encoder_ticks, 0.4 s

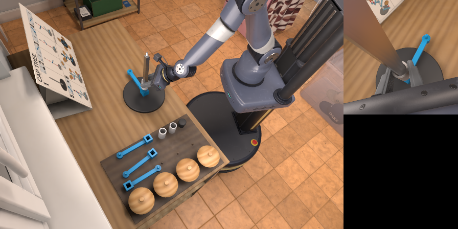R joints -10 42 106 75 -25 133, 569 0 103, 63 -30 -71, -43 -90 0, 29. Torso joints 457. Base. Camera 707 644 1005, -21 -45 -87, -97 20 13
1932,2524,3256,2907,1765,3559,29,457,0,0,2048

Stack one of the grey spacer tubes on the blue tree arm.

1932,2557,3254,2842,1755,3631,19,457,0,0,2048
